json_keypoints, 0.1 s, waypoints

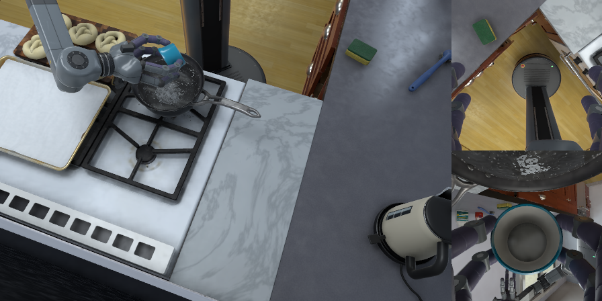R 423 -376 208, -5 91 -42, -100 -5 0, 70, tips 22 -45 175, 22 44 176, -22 40 175, -22 -39 175. L 507 128 439, 0 0 -100, 0 -100 0, 151, tips 22 88 176, 22 -88 176, -22 -88 176, -22 88 176. Camera 1060 -547 985, -35 21 -91, 47 88 2
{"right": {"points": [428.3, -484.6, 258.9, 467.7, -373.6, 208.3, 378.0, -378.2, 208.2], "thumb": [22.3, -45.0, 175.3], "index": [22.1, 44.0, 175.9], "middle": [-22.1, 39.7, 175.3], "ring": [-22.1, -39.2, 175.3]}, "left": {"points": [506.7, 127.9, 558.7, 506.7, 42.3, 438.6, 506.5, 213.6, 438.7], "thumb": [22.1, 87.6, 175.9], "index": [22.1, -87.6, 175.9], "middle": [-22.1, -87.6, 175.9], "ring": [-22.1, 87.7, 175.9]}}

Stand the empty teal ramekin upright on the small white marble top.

{"right": {"points": [437.5, -471.8, 279.5, 470.6, -373.9, 207.7, 395.1, -377.7, 207.6], "thumb": [22.1, -29.9, 172.8], "index": [23.1, 21.8, 172.4], "middle": [-21.1, 16.8, 169.4], "ring": [-21.1, -16.4, 170.3]}, "left": {"points": [506.8, 127.9, 558.5, 506.8, 42.2, 438.5, 506.8, 213.5, 438.5]}}
